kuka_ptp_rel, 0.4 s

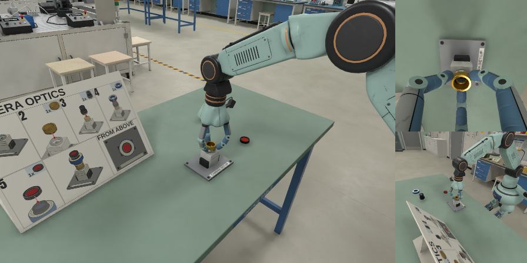R joints -13 36 75 -3 59 -158, 564 134 84, 1 0 -100, -99 14 -1, 32, tips 0 -24 147, 21 12 147, -20 13 147. Torso joints 219. Base. Camera 9 485 551, 74 -40 -54, -45 -89 5

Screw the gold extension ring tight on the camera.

PTP_REL {A1 0.00, A2 -0.08, A3 0.24, A4 0.03, A5 -0.20, A6 42.46}
GRIP(14.9)
SET_thumb({thumb_x 0.0, thumb_y 11.8, thumb_z -5.2})
SET_index({index_x -13.6, index_y -7.1, index_z -6.0})
SET_middle({middle_x 10.8, middle_y -7.4, middle_z -6.0})
